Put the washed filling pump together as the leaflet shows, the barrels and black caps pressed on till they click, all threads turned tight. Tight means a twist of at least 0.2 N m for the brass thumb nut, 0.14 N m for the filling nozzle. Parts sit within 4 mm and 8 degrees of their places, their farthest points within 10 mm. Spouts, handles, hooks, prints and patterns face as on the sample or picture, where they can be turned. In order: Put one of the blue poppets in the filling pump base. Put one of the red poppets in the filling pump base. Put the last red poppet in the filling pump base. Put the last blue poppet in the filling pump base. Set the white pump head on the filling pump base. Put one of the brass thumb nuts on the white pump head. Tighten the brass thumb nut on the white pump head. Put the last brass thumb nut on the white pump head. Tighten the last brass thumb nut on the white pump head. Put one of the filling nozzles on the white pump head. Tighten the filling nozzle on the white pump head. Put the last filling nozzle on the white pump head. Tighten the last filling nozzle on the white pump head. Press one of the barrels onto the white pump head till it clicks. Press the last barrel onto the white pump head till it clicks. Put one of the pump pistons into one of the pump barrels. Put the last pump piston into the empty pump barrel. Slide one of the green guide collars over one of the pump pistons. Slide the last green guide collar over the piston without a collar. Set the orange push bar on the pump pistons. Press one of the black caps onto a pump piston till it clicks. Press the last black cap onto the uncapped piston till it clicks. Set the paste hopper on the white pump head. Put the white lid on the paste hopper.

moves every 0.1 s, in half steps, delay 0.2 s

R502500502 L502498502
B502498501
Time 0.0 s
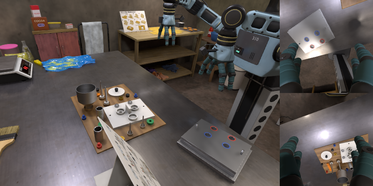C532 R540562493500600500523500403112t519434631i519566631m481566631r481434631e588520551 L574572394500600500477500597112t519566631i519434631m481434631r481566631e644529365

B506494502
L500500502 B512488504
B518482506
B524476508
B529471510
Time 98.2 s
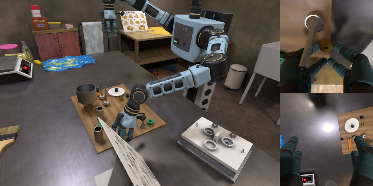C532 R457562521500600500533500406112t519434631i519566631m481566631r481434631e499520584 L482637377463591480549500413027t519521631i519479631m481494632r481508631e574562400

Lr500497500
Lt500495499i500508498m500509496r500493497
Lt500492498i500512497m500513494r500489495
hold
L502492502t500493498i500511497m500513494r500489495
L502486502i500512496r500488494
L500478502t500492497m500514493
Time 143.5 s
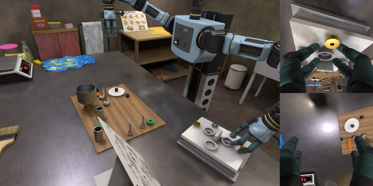C532 R457562522500600500533500406112t519434631i519566631m481566631r481434631e499522584 L596622361464591521448500414029t518523631i519478631m481478631r481522631e649553418

L522500469t501500500
L539500475t500502500
L542498470
L544500500i500509499
L542500539i500510498
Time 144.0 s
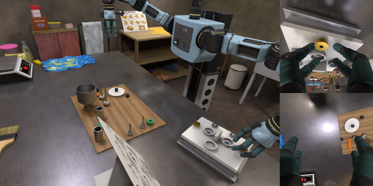C532 R457562522500600500533500406112t519434631i519566631m481566631r481434631e499521584 L599622354464591522449500414036t519522631i519470632m481478631r481522631e644554412

L513500549i500507499e537494535
L479496535i500501500e516502516
L460496532t500499500
L457498538t499495499i500498500
L459498508t500493499
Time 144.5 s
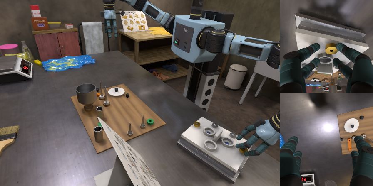C532 R457561521500600500533500406112t519434631i519566631m481566631r481434631e499521584 L600622360464591521449499414033t519528632i519479631m481478631r481522631e649553417

L463496465t500492499i500499500
L490498455t500496500
L522502469t500500501
L539500475t500502500
L544498470i500505499
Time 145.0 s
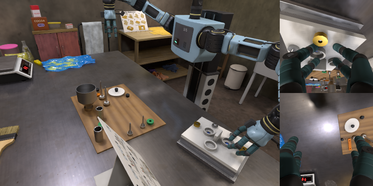C532 R457562521500600500534500406112t519434631i519566631m481566631r481434631e499521584 L595622357464590522448500414032t519521631i519473632m481478631r481522631e644553413

L544500500i500509499
L542502539i500511498e539498537
L513500549e537498535
L480496531i500501500e514502514
L467496507i500498500
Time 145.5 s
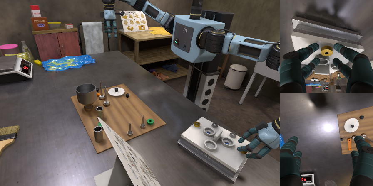C532 R457562521500600500534500406112t519434631i519566631m481566631r481434631e499521584 L604623358464591521449500414028t519523631i519479631m481478631r481522631e648553417

L471498496
L485498496t499495499
Lt499496500
L502498500t500499500
hold
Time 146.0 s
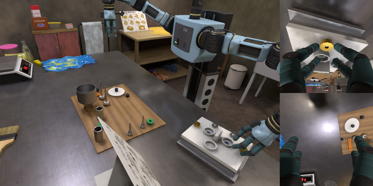C532 R457562521500600500533500406112t519434631i519566631m481566631r481434631e499521584 L599623358464591522448500414028t518522631i519478631m481478631r481522631e647554415

Lt501501500
L501498504t500501500
L503498508
L506496515
L500496530
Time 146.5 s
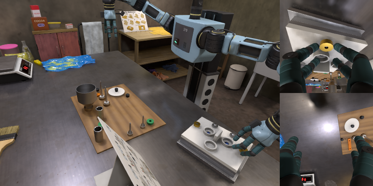C532 R457562521500600500533500406112t519434631i519566631m481566631r481434631e499521584 L599623358464591522448500414029t519523631i519477631m481478631r481522631e647554415

L487498538t500499500
L469498506t500496499
L463498465t500494499
L488498457
L522500471t500499500
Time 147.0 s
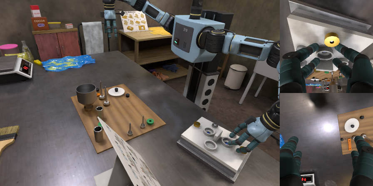C532 R457562522500600500533500406112t519434631i519566631m481566631r481434631e499521584 L594622358464591522448500414028t518522631i519477631m481478631r481522631e646553415

L541500474t500501500i500501500
L546500469i500506499
L544500500i500509499e513506508
L540500539i500511498
L513498549i500506499
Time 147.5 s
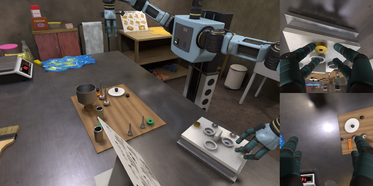C532 R457562521500600500534500406112t519434631i519566631m481566631r481434631e499521584 L602623354463590522449500414031t518523631i519476631m481478631r481522631e644554412

L481496535i500501500
L462496531i500498500
L458498536t499495500
L458498506t499493499
L461498467t500492499
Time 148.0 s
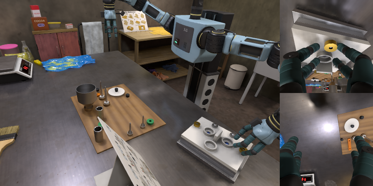C532 R457562521500600500533500406112t519434631i519566631m481566631r481434631e499521584 L598623362464591521448500414032t518526632i519478631m481478631r481522631e649552418

L490498457t500496499
L522502471t501500500
L541500474t500502500
L544498470i500506499e490508489
L544500498i500509499e512506511
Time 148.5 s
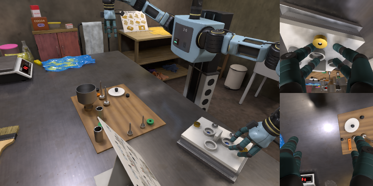C532 R457562521500600500533500406112t519434631i519566631m481566631r481434631e499521584 L598622356464591522449500414035t519521631i519470632m481478631r481522631e644553413

L540500539i500510499e540500539
L513500549
L481496535i500501500
L462496531i500499500
L456498536t500495500i500498500
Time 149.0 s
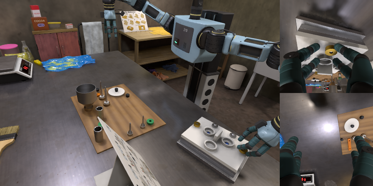C532 R457561521500600500534500406112t519434631i519566631m481566631r481434631e499522584 L602623359464591521449499414032t519528632i519479631m481478631r481522631e649553417

L458498506t500493499
L463496467t500492499
L490498457t500496499
L522502471t499500500
L539500475t500502500
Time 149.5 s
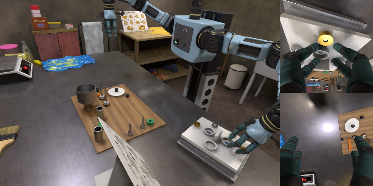C532 R457562522500600500533500406112t519434631i519566631m481566631r481434631e499522584 L594622357464591522448500414028t519521631i519477631m481478631r481522631e644553413

L544498470i500505499
L544500498i500509499e513506508
L542502539i500510498
L513500549
L479496535i500501500
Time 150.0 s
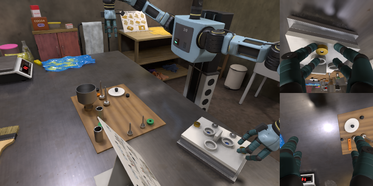C532 R457562521500600500534500406112t519434631i519566631m481566631r481434631e499521584 L604623357464591522449500414028t519523631i519478631m481478631r481522631e646554415

L460496532i500499500
L458498536t499496500
L458498506t499493499
L463496467t499492499
L490498457t500496499
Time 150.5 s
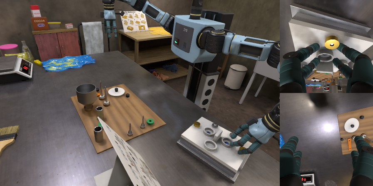C532 R457562521500600500533500406112t519434631i519566631m481566631r481434631e499522584 L597623362464591521448500414030t519525631i519478631m481478631r481522631e649552417

L522500471t501500500
L539500475t500502500
L542498470
L544500498i500508499e512504511
L542500539i500510499e539498537
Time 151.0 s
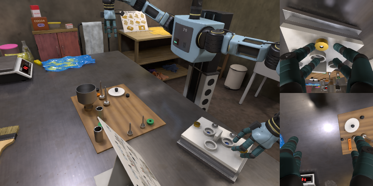C532 R457562522500600500533500406112t519434631i519566631m481566631r481434631e499521584 L599623354463590522449500414036t519522631i519470632m481478631r481522631e643553412

L515500548e537496535
L479496535i500501500e514496514
L462496531e505496505
L458498536t500495500e507500507
L458498506t500493499
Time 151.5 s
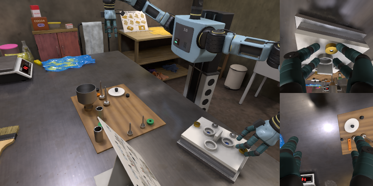C532 R457561521500600500533500406112t519434631i519566631m481566631r481434631e499521584 L601623360464591521449499414034t519528632i519479631m481478631r481522631e648553417

L461498467t500492499i500499500
L490498457
L521500475t499500500
L534500499t500502500
L530498510i500505499
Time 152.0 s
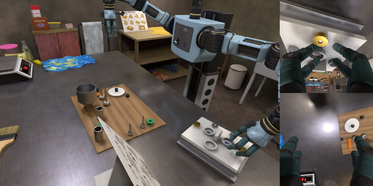C532 R457562521500600500533500406112t519434631i519566631m481566631r481434631e499521584 L595623357464590522448500414032t518521631i519473632m481478631r481522631e644554413

L515500510i500506499
hold
Li500501500
hold
hold
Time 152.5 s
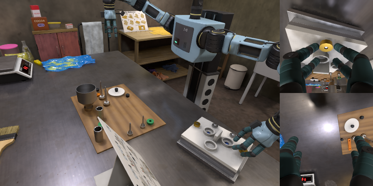C532 R457562521500600500534500406112t519434631i519566631m481566631r481434631e499521584 L599623358464591522449500414029t519523631i519478631m481478631r481522631e646553415

L505496509
L506496517
L498496533
L485498538
L469498506t500496500
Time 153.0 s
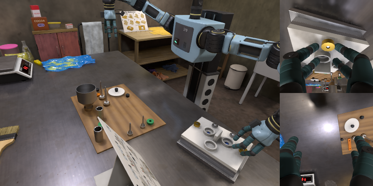C532 R457562521500600500533500406112t519434631i519566631m481566631r481434631e499521584 L599623360464591521448499414034t519527632i519478631m481478631r481522631e648553416

L463498467t500494499
L488498457
L521500475t500499500e488508487
L534500499t500501500e512506511
L530498510
